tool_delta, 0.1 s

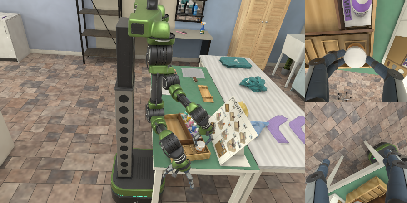R 193 930 689, 0 100 0, -89 0 46, 126, tips 0 -75 146, 12 74 147, -12 74 147. L 374 957 986, -3 100 0, 100 3 6, 46, tips 0 31 144, 12 -33 146, -12 -33 146. Base. Camera 1866, 4 56 83, 100 -7 0

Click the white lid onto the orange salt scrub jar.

R500500500500500500500 L501501502500500500485t500471490i500524493m500525493 B500500500
